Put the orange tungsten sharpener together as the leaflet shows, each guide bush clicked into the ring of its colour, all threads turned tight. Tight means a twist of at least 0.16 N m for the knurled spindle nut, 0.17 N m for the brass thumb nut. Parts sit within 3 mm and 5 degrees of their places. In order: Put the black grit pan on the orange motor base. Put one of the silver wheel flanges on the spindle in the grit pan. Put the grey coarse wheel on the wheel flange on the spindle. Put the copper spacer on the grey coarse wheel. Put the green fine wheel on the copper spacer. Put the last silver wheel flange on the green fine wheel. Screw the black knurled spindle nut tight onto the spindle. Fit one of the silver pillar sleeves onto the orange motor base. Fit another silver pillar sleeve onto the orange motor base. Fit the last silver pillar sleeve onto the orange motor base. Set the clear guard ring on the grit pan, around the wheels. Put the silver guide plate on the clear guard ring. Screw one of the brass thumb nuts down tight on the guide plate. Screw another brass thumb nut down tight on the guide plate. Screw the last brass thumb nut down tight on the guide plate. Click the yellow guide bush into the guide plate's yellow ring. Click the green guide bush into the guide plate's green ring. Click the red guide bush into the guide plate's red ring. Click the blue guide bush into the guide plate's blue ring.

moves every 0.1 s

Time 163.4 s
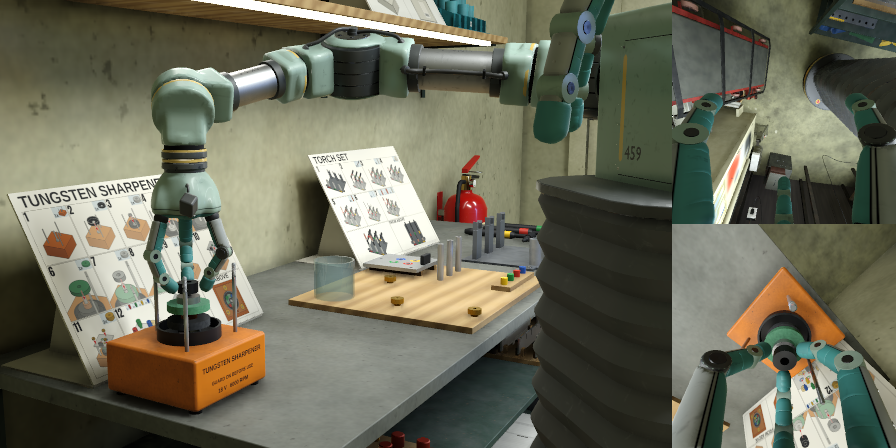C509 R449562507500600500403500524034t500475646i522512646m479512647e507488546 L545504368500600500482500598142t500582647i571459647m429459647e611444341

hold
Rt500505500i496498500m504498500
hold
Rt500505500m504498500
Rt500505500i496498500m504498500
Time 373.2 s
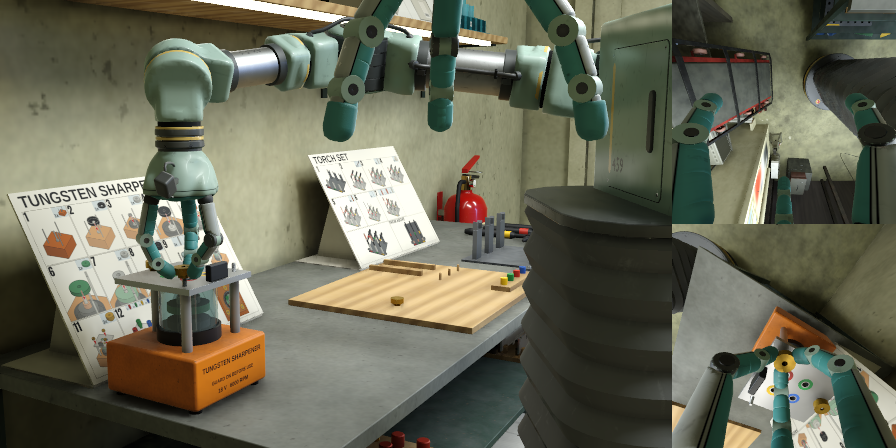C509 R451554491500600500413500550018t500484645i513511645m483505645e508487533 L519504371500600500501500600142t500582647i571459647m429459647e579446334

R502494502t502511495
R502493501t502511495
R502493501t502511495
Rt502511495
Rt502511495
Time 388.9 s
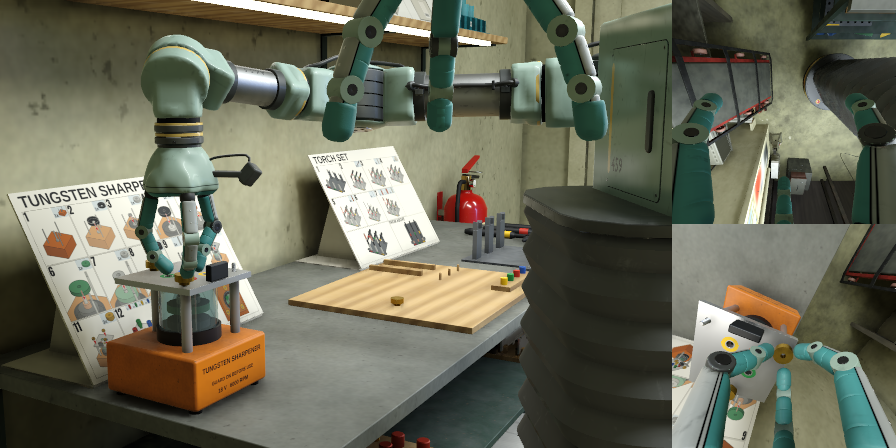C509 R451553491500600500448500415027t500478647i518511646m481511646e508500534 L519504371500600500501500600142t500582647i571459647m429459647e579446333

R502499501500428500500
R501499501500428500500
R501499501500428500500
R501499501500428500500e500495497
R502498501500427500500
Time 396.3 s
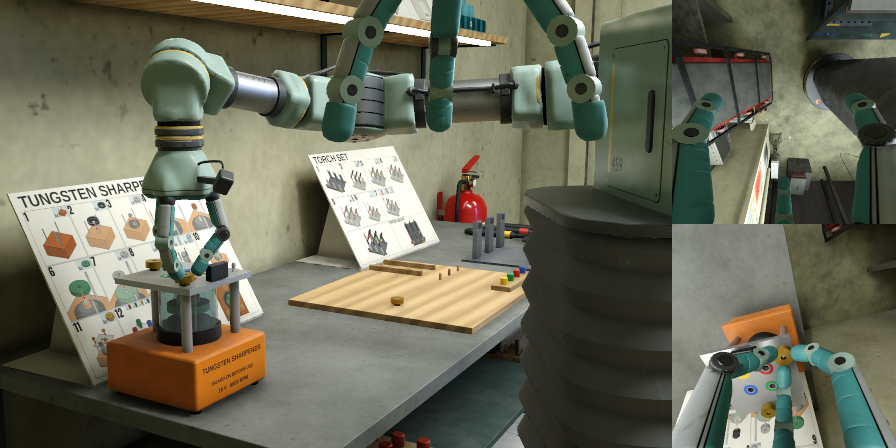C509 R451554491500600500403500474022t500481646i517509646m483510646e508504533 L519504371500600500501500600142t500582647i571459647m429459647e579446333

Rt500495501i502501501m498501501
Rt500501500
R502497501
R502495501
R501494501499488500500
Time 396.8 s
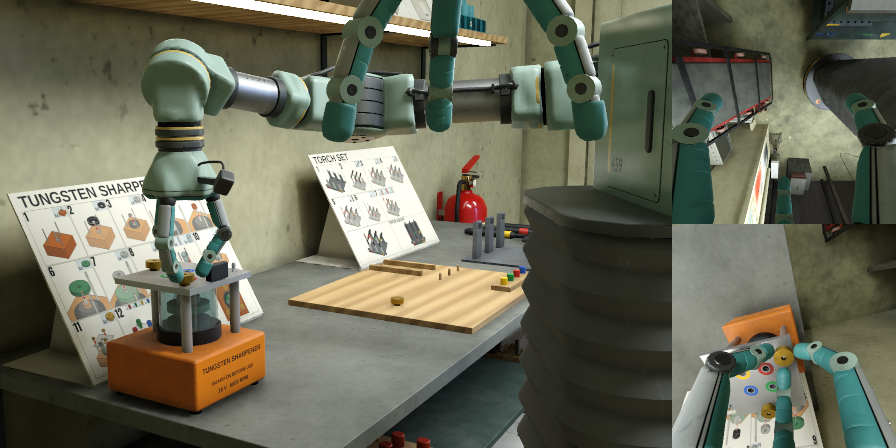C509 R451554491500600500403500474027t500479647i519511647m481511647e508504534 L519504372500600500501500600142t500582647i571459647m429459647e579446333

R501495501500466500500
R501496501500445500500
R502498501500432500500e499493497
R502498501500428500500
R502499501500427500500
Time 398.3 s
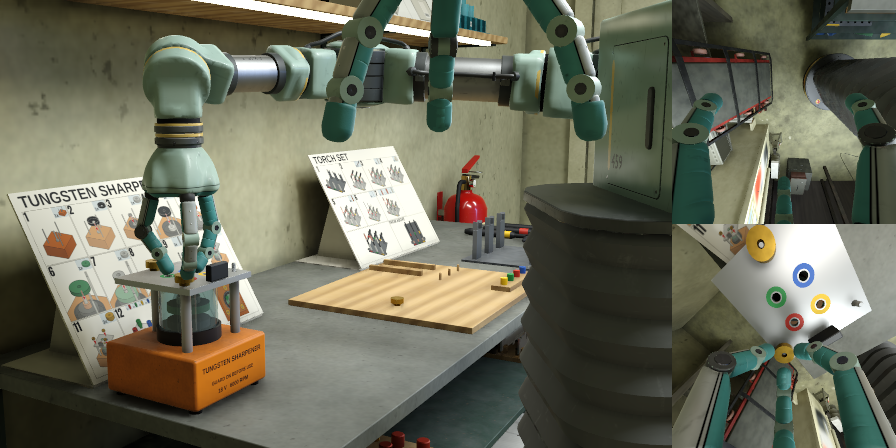C509 R451553491500600500600500497027t500479647i519511647m481511647e508492534 L519504372500600500501500600142t500582647i571459647m429459647e578445333

R501499501500427500500
R501498501500426501500e500497497
R502498501500426501500
R502499501500426500500
R502498502500427500500
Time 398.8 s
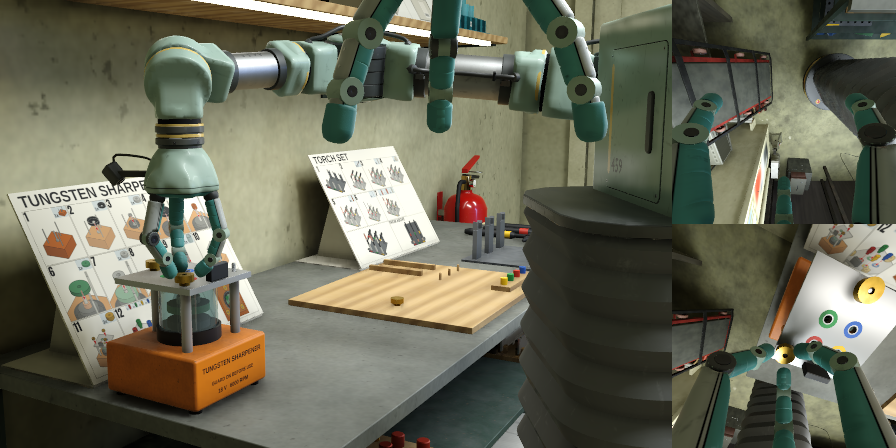C509 R451553491500600500563500578027t500479647i519511647m481511647e508490534 L519504371500600500501500600142t500582647i571459647m429459647e579446333

R501498501500427500500
R502499501500427500500
R502499501500426500500
R502499501500426500500
R501498501500426500500
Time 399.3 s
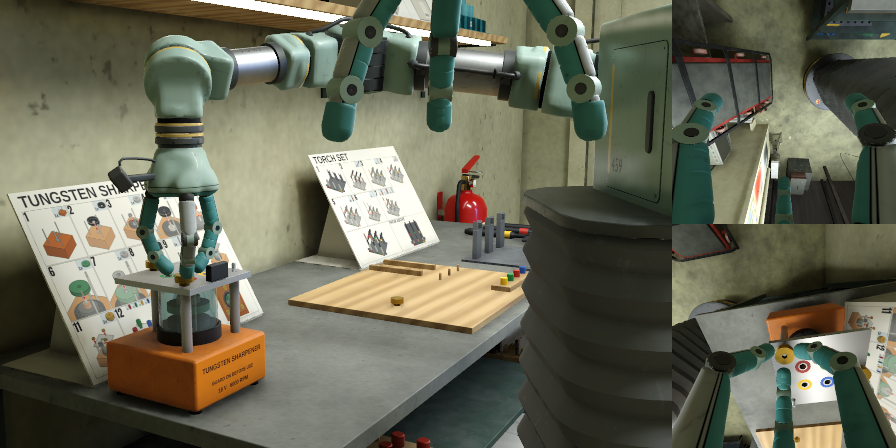C509 R451553491500600500456500590027t500479647i519511647m481511647e508487533 L519504371500600500501500600142t500582647i571459647m429459647e579446334

R501499501500427500500
R501499501500427500500
R502501502500439500500
R502503502500460500500
R502504502
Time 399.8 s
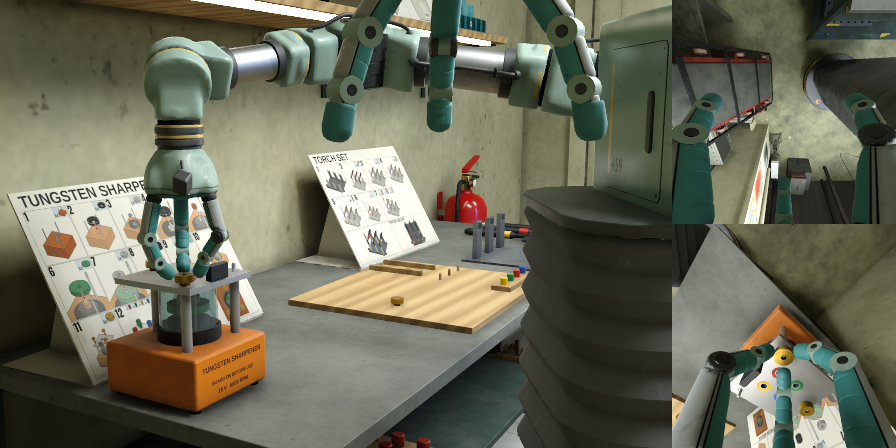C509 R451554491500600500404500527027t500479647i519511647m481511647e508485533 L519504371500600500501500600142t500582647i571459647m429459647e579446334

hold
hold
hold
Rt500505500i495497500m506497500
hold
Rt500506500i495497500
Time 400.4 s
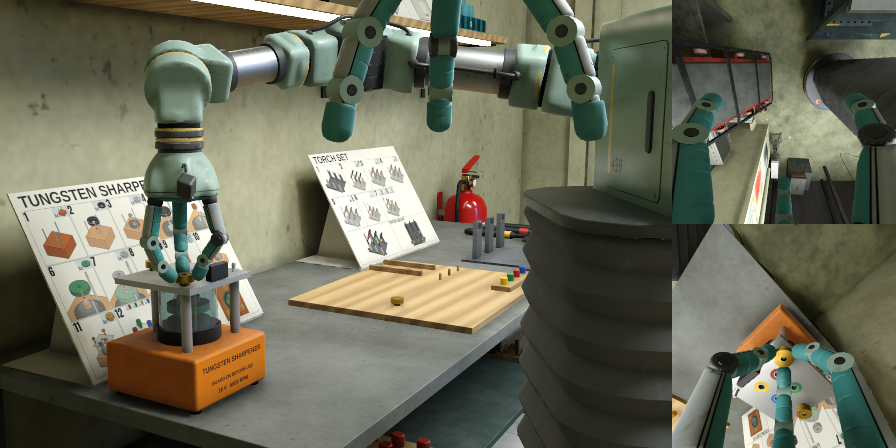C509 R451554491500600500403500525021t500482647i516509647m483510648e508486533 L519504372500600500501500600142t500582647i571459647m429459647e579446334

Rt500503498i496498497m506497496
Rt500506496i491495494m511494493
Rt500507496i490494494m512493493
R502499500500512500500t500508496i490494495m511493494
R502499500500534500500t500504499i496498499m504496498
R502501500500556500500t500502500i496498499m504496498
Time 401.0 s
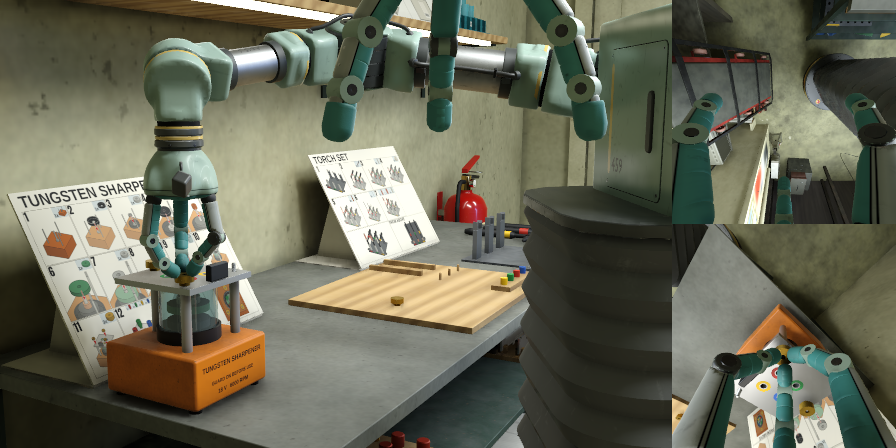C509 R451554491500600500407500535011t500488644i512506645m488508645e508485533 L519504372500600500501500600142t500582647i571459647m429459647e579446334

R502501500499569500500t500501500i495498498m506496497e498511499
R502501500499573500500t500502499i494497497m507495496
R502501500499574500500i493496496m508494496
R502501500500574500500t500503498i492495495m509494495
R502501500500574500500t500504498i491495495m510493495
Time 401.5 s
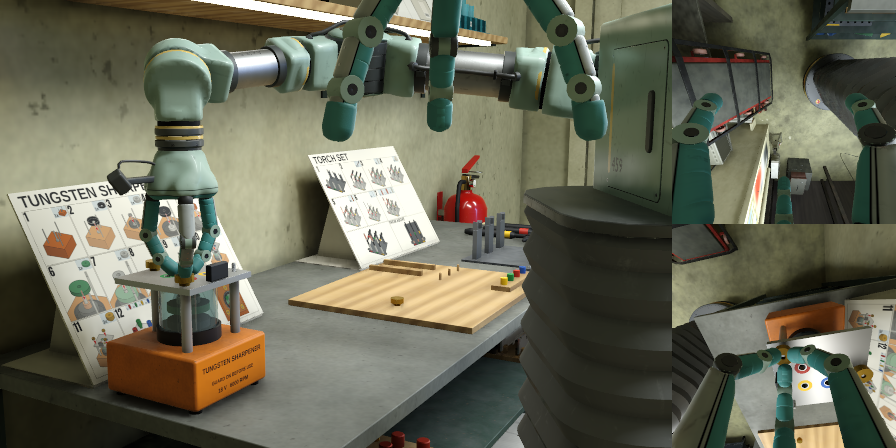C509 R451554492500600500478500597011t500488644i512506645m488508645e508488533 L519504372500600500501500600142t500582647i571459647m429459647e579446334

R502501499500574500500t500505497i490495494m511492493
R502501499499574500500t500506497i489494493m512492493
R502501499499574500500t500507496i488493492m513491492
R502501499499574500500
R501501499500575500500
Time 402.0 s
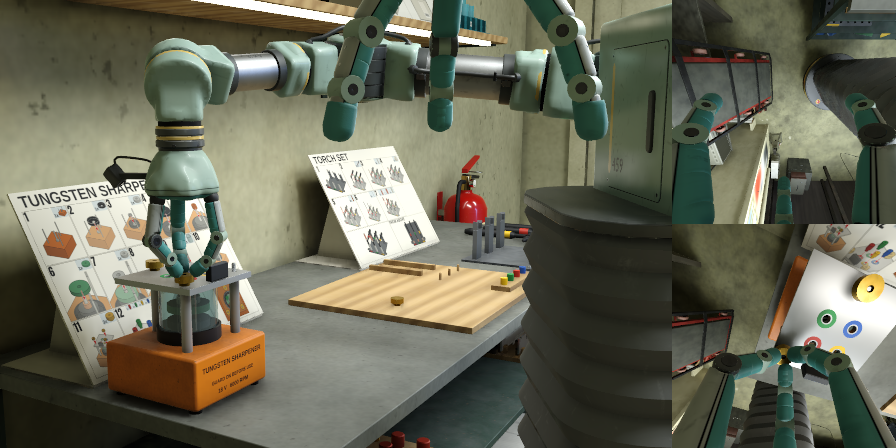C509 R451554492500600500572500570011t500488644i512506645m489508645e508490534 L519504372500600500501500600142t500582647i571459647m429459647e578446334

R501501499500575500500e499514498
R501501500500575500500
R501501500499574501500
R501501500500574501500
R501501500500574501500
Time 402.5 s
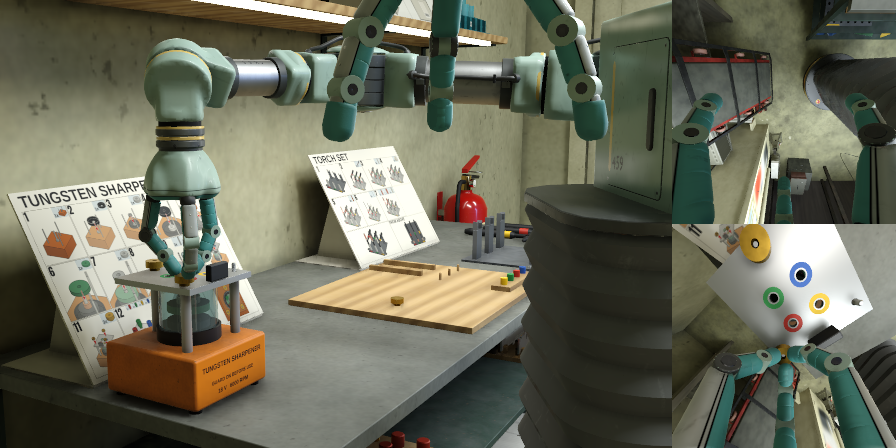C509 R452554491500600500597500474011t500487644i513506645m489508645e508494535 L519504371500600500501500600142t500582647i571459647m429459647e578445333

R500501500500574500500
R500501501499574500500
R500501501499574500500
R501501501499574500500
R501501501500575500500
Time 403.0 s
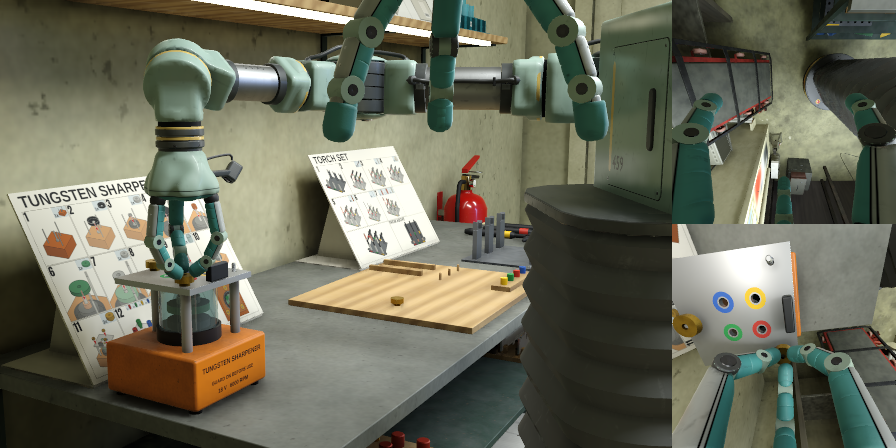C509 R451554491500600500528500404011t500487644i513505645m489508645e508497534 L519504371500600500501500600142t500582647i571459647m429459647e578445333

R501501501500575500500
R501501501500575500500
R502501501499574500500
R502501501499574500500
R502501501499574500500
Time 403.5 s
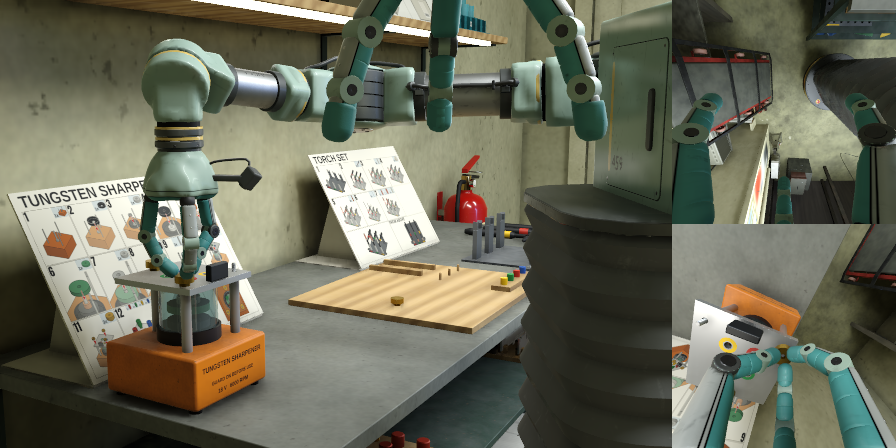C509 R451554491499600500432500427011t500487644i512505645m489508645e508501534 L519504371500600500501500600142t500582647i571459647m429459647e578445333

R502501501499562500500e498515493
R503501501500540500500
R503501501500519500500
hold
hold
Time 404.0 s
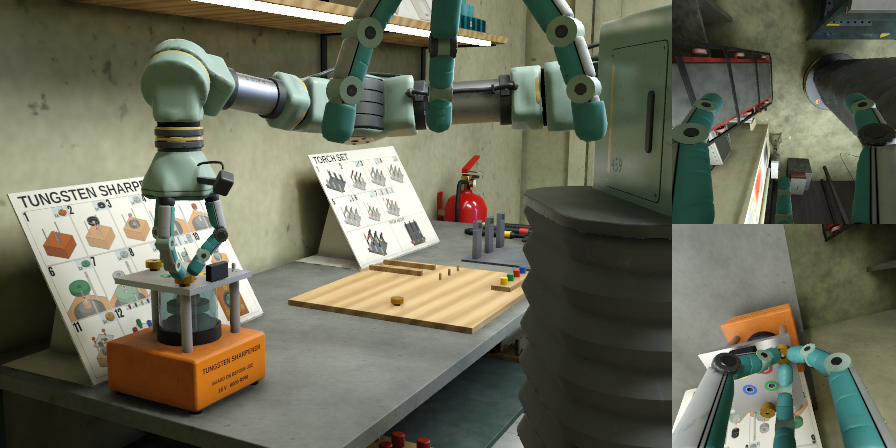C509 R451554491499600500404499474011t500487644i512506645m489508645e508505533 L519504371500600500501500600142t500582647i571459647m429459647e579446333

hold
Ri487494493
Rt500504499i491497496m508494495
Rt500497501i499501500m499499499
Rt500492502i505505501m494502501
Rt500491503i507505502m493503502
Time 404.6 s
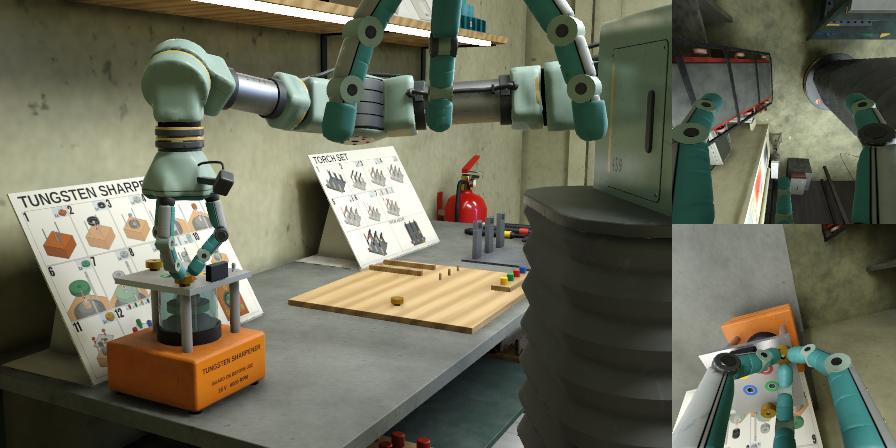C509 R451554491499600500403499474012t500486644i512507645m488508645e508505533 L519504371500600500501500600142t500582647i571459647m429459647e579446333

R502501501t500490503i508505502m492503502
Rt500496501i504502501m493502501
R501496501t500499500i501500500
R501494501500496500500t500501500m501500500
R502493501500478500500
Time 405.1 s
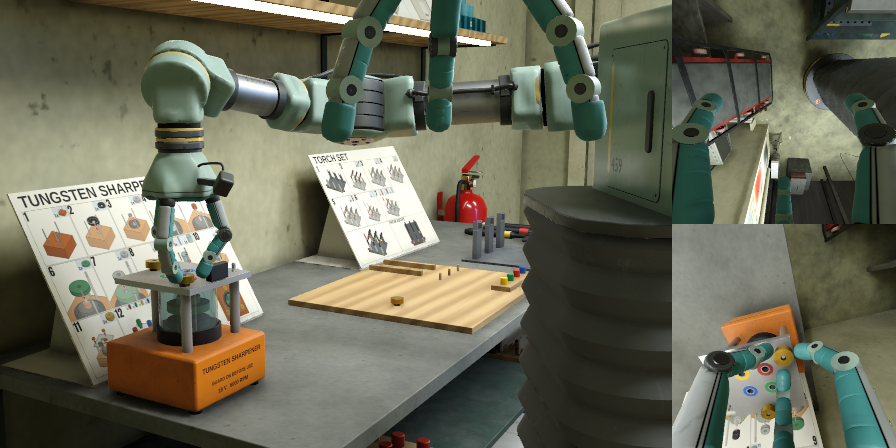C509 R451554491500600500404500474029t500478647i519511646m479511647e508505533 L519504372500600500501500600142t500582647i571459647m429459647e579446334

R502495501500456500500
R502497501500438500500
R501498501500430500500
R501499501500428500500
R501499501500428500500
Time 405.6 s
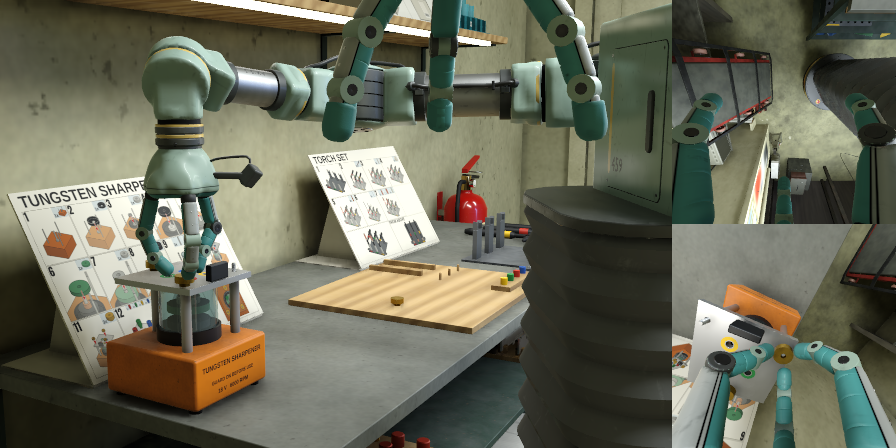C509 R451553491500600500449500414027t500478647i519511646m482511647e508500534 L519504372500600500501500600142t500582647i571459647m429459647e579446333

R502499501500428500500
R502499501500428500500
R502498501500428500500
R502498501500428500500
R501498501500428500500
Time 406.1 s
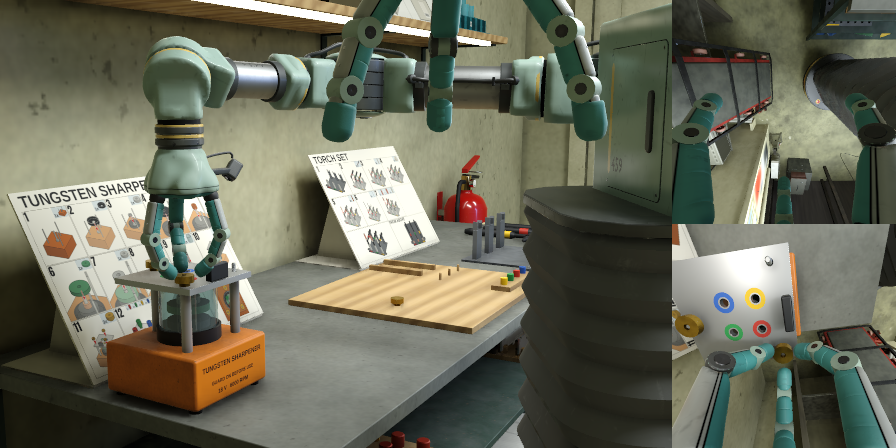C509 R451553491500600500546500411027t500478647i519511646m482511647e508496534 L519504372500600500501500600142t500582647i571459647m429459647e579446333

R501499501500428500500
R501499501500428500500
R502498501500428500500
R502498501500428500500e500497497
R502499501500428500500
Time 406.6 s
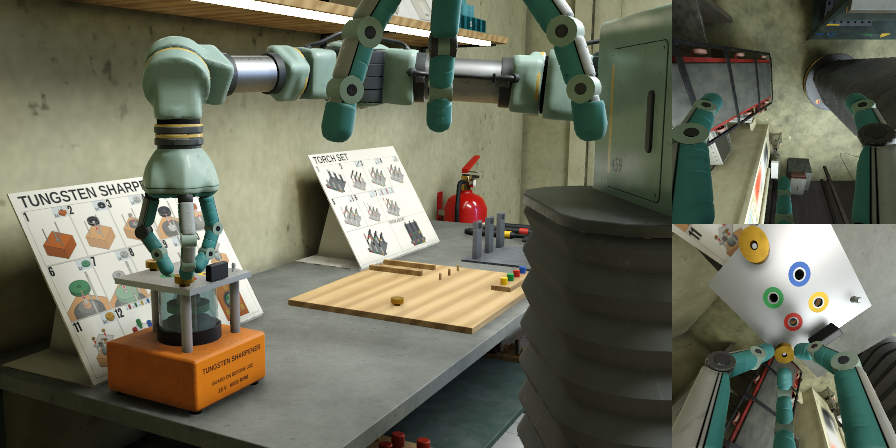C509 R451553491500600500598500481027t500478647i519511646m482511647e508492534 L519504371500600500501500600142t500582647i571459647m429459647e579446333

R502499501500428500500
R502499502500428500500
R502498501500428500500
R501498501500427501500
R501499501500427500500
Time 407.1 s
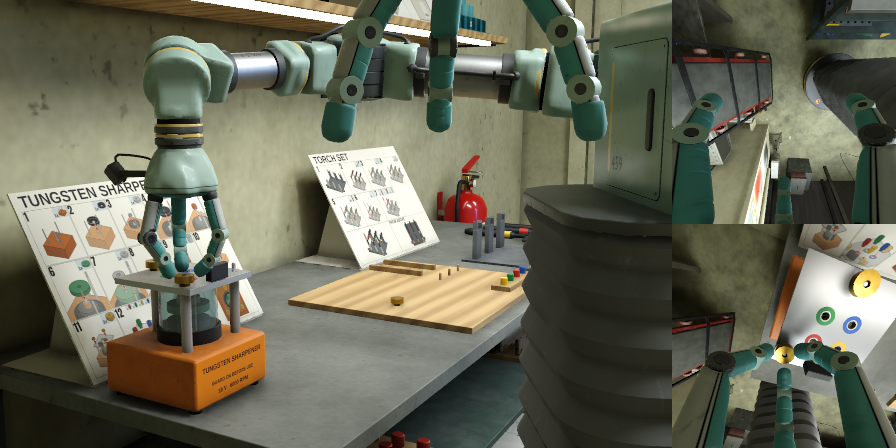C509 R451553491500600500560500580027t500478647i519511646m482511647e508489534 L519504372500600500501500600142t500582647i571459647m429459647e578445333

R501499501500428500500
R502499501500428500500
R502499501500428500500
R502499501500428500500
R502498502500428500500
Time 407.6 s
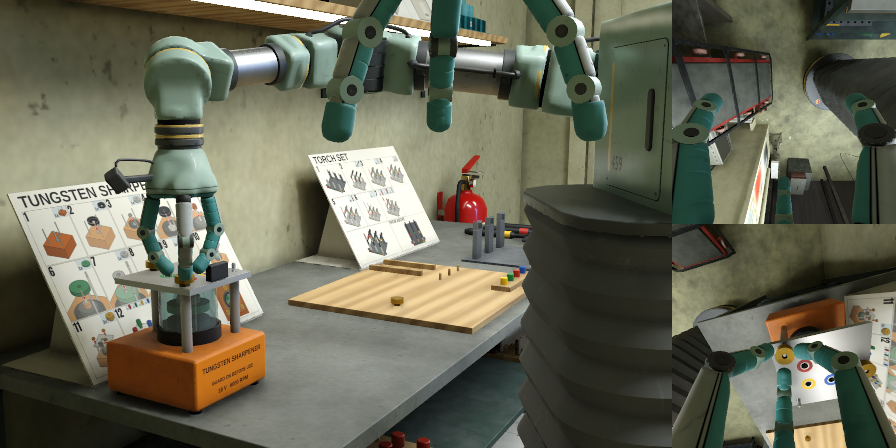C509 R451553491500600500464500593027t500478647i519511646m482511647e508487533 L519504371500600500501500600142t500582647i571459647m429459647e578445333

R502498501500428500500
R502499501500431500500
R501502501500450500500
R501504501
hold
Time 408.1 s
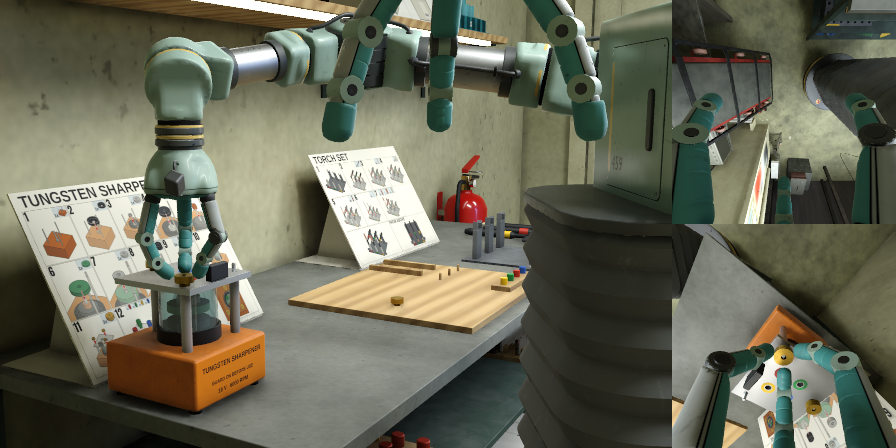C509 R451554491500600500407500537027t500478647i519511646m482511647e508485533 L519504371500600500501500600142t500582647i571459647m429459647e578445333

R502502502500498500500
hold
Rt500505500i497498500m504498500
Ri496498500m504497500
Rt500506500m504497500
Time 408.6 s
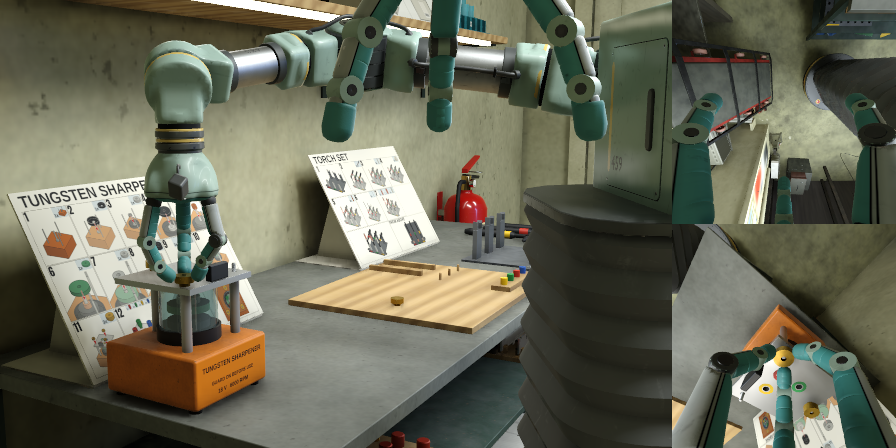C509 R451555491500600500406500535022t500482647i517509646m484510647e508486533 L519504372500600500501500600142t500582647i571459647m429459647e578445333

Rt500501500i496498500m500499500
Rt500504498i497498498m505497497
Rt500508496i491495495m511493494
R501499501500504500500t500510495i489494494m513492493
R502499501500522500500t500506497i494497497m508495496
R502500501499544500500i498499499m504497498
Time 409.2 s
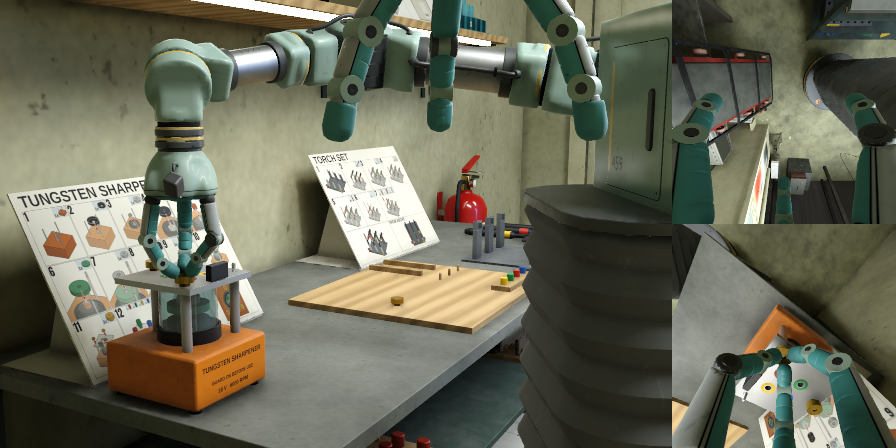C509 R451554491499600500411499545011t500488644i513506644m488508645e508485533 L519504372500600500501500600142t500582647i571459647m429459647e578445333

R502501500499562500500i496499499m505497498e499512500
R502501500499570500500t500502499i495498498m506496497
R502501500500573500500t500503499i494497497m507495496
R502501500500573500500t500504499i493497497m508494496
R502501500499573500500t500505498i492496496m509494495
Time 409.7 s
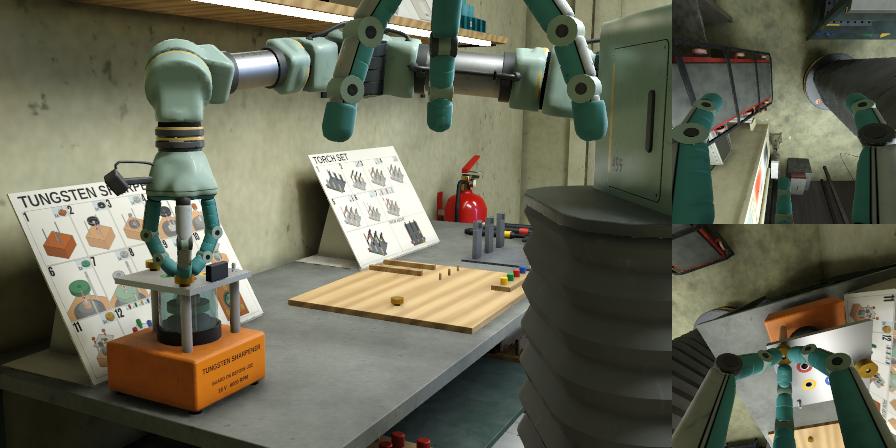C509 R451554491499600500486500599011t500489644i512507645m488508645e508488534 L519504372500600500501500600142t500582647i571459647m429459647e578446333

R502501500499573500500i491495495m510493494
R502501500499573500500t500506497i490495494m511492493
R502501500499573500500i488494494m512492493
R501501500499573500500t500507496i488494493m513491492
R501501500500573500500
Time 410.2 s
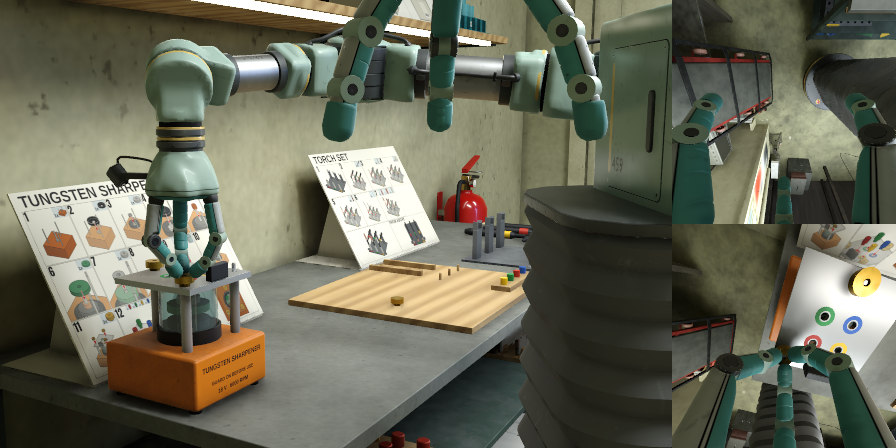C509 R451554491499600500577501564011t500489644i513506645m488508645e508490535 L519504372500600500501500600142t500582647i571459647m429459647e578446333

R501501500500573499500
R501501500500573500500
R501501500499573500500
R501501500499573500500
R501501500499573500500
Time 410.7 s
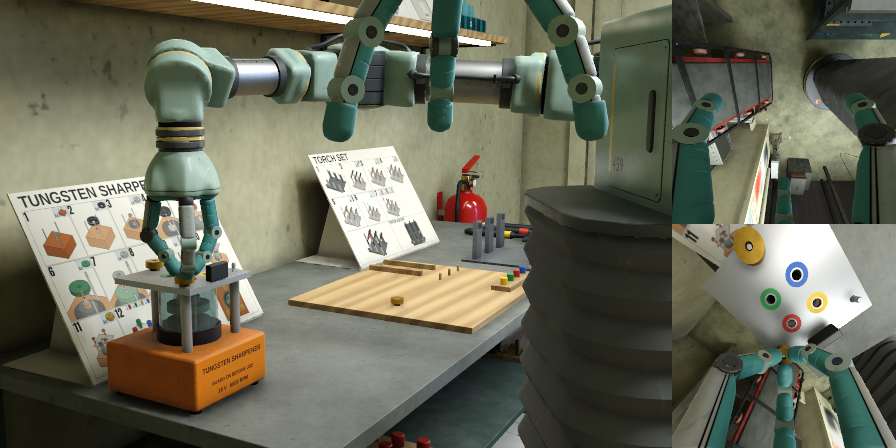C509 R451554491500600500595500469011t500488644i513506645m488508645e508493534 L519504372500600500501500600142t500582647i571459647m429459647e578446334

R501501500500573500500e500514498
R501501500500573500500
R501501500500573500500
R501501500499573500500
R501501501499573500500
